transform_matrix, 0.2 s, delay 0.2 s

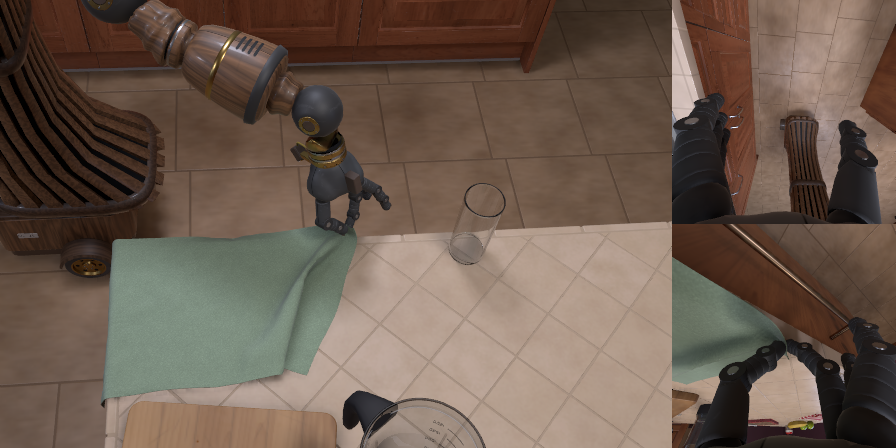R 606 -662 915, 22 -25 -94, 76 65 0, 0, tips 0 -7 144, 23 78 145, 0 7 149, -23 78 145. L 699 237 1111, 0 0 -100, 0 -100 0, 126, tips 0 76 145, 23 -74 147, 0 -74 147, -23 -74 147. Camera 449 -1381 2036, 11 54 -84, 99 -10 6
right matrix: -0.616 0.757 0.216 0.606 0.714 0.653 -0.253 -0.662 -0.333 -0.001 -0.943 0.915; gripper: 0.000; thumb: 0.000 -0.007 0.144; index: 0.023 0.078 0.145; middle: 0.000 0.007 0.149; ring: -0.023 0.078 0.145
left matrix: 1.000 0.000 -0.001 0.699 0.000 -1.000 0.000 0.237 -0.001 0.000 -1.000 1.111; gripper: 0.126; thumb: 0.000 0.076 0.145; index: 0.023 -0.074 0.147; middle: 0.000 -0.074 0.147; ring: -0.023 -0.074 0.147

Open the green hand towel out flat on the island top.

right matrix: -0.616 0.756 0.221 0.606 0.711 0.655 -0.257 -0.662 -0.339 -0.001 -0.941 0.914; gripper: 0.033; thumb: 0.000 -0.027 0.145; index: 0.023 0.099 0.132; middle: 0.000 0.025 0.147; ring: -0.023 0.100 0.131
